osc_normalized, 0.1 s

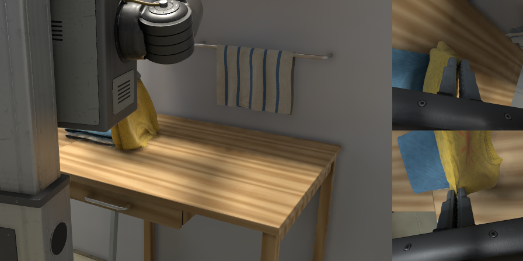R 491 33 195, 30 10 -95, -13 -98 -15, 3. L 655 18 194, 39 -50 -78, -11 -86 50, 6. Base. Camera -860 -533 524, 93 21 -31, 23 -97 3

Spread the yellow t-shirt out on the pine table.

[0.008, 0.032, -0.026, 0.015, 0.003, 0.014, 0.99, 0.003, 0.034, -0.028, 0.020, 0.008, -0.005, 0.87, 0.000, 0.000, 0.000]
